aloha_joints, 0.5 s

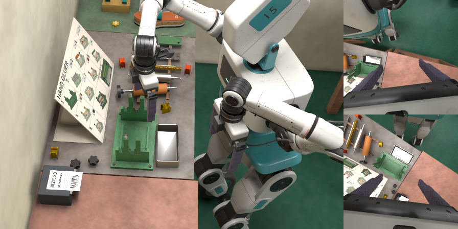R joints 123 20 -96 86 -60 97 -113, 437 -61 331, 0 0 -100, 0 100 0, 128. L joints -4 137 43 113 -33 96 -133, 291 234 404, 0 0 -100, 0 100 0, 128. Torso joints 357. Base. Camera 776 924 1616, -25 -56 -79, -94 35 5
[-0.061, 2.392, 0.749, 1.971, -0.573, 1.672, -2.325, 1.00, 2.142, 0.342, -1.676, 1.498, -1.041, 1.699, -1.979, 1.00, 0.357, 0.000, 0.000, 0.000]

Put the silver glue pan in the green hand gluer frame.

[-0.061, 2.391, 0.749, 1.972, -0.574, 1.672, -2.325, 1.00, 2.142, 0.341, -1.676, 1.497, -1.041, 1.699, -1.980, 1.00, 0.357, 0.005, 0.000, -0.054]
